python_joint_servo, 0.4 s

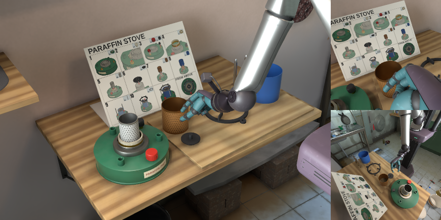R joints 1 58 23 115 15 -51 35, 573 190 148, 41 61 -68, 83 -56 0, 20, tips 15 22 125, 15 71 126, 6 43 74, -10 40 66, -21 39 60. Torso joints 806. Base. Camera -318 747 868, 73 -40 -56, -51 -86 -4
arm.servo_j([0.024, 1.018, 0.410, 2.012, 0.263, -0.898, 0.617])
arm.gripper.move(0.020)
arm.move_thumb(0.015, 0.022, 0.125)
arm.move_index(0.015, 0.071, 0.126)
arm.move_middle(0.006, 0.043, 0.074)
arm.move_ring(-0.010, 0.040, 0.066)
arm.move_little(-0.021, 0.039, 0.060)
torso.move(0.806)
base.move(0.000, 0.000, 0.000)

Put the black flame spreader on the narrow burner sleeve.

arm.servo_j([0.149, 1.126, 0.344, 2.080, 0.105, -1.060, 0.714])
